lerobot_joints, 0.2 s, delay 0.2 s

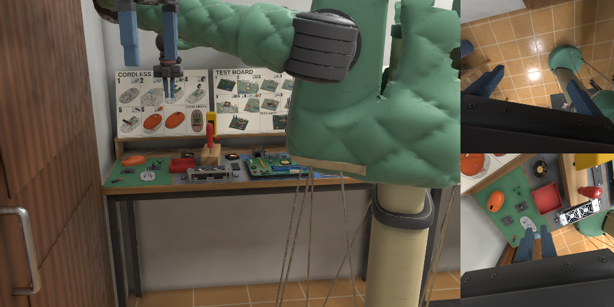R joints 105 61 -110 106 -86 81 -57, 750 -392 301, 0 0 -100, -98 -19 0, 13. L joints 101 -13 63 141 -119 -100 -133, 298 528 535, 0 0 -100, 0 -100 0, 110. Torso joints 816. Base. Camera -24 1104 581, 31 -90 -30, -95 -32 -1
{"right_j1.pos": 104.6, "right_j2.pos": 61.5, "right_j3.pos": -110.0, "right_j4.pos": 106.4, "right_j5.pos": -85.9, "right_j6.pos": 80.9, "right_j7.pos": -57.4, "right_grip.pos": 12, "left_j1.pos": 100.6, "left_j2.pos": -13.3, "left_j3.pos": 63.1, "left_j4.pos": 140.9, "left_j5.pos": -119.4, "left_j6.pos": -99.9, "left_j7.pos": -132.7, "left_grip.pos": 100, "t1.pos": 815.8, "forward.pos": 0.0, "left.pos": 0.0, "turn_left.pos": 0.0}

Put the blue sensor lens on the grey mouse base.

{"right_j1.pos": 103.7, "right_j2.pos": 60.6, "right_j3.pos": -109.9, "right_j4.pos": 106.0, "right_j5.pos": -86.2, "right_j6.pos": 80.2, "right_j7.pos": -58.0, "right_grip.pos": 7, "left_j1.pos": 100.5, "left_j2.pos": -13.3, "left_j3.pos": 63.2, "left_j4.pos": 140.9, "left_j5.pos": -119.3, "left_j6.pos": -100.0, "left_j7.pos": -132.5, "left_grip.pos": 100, "t1.pos": 815.7, "forward.pos": 0.0, "left.pos": 0.0, "turn_left.pos": 0.0}
